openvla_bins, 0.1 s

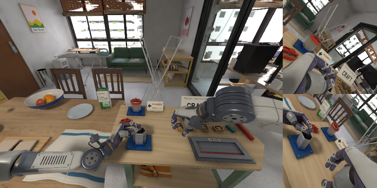R 159 147 428, 0 85 53, -48 -47 74, 28, tips 15 26 125, 24 69 126, 7 68 126, -10 40 66, -21 39 59. L -14 165 504, 98 -10 17, 20 52 -83, 0, tips 16 -43 124, 24 -53 125, 6 -52 124, -10 -41 58, -22 -41 53. Camera 1369, 0 -85 -53

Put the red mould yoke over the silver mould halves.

119 127 139 128 129 129 167 128 128 128 128 128 128 128 128 128 128 128 128 128 128 128 127 128 127 128 128 128 34 128 132 128 128 125 128 128 125 128 128 128 130 128 128 128
